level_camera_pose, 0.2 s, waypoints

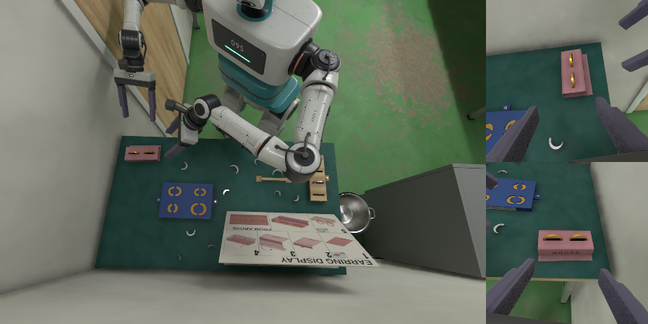R -388 776 423, -11 72 -69, -99 0 15, 96. L -254 754 304, -63 76 -12, -9 8 99, 86. Base. Camera 892, 2 96 29, 100 -2 0
R403694356489572431401500515096 L436689326437576488491508599086 B500500500

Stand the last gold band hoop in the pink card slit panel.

L437688326437577488491508599096
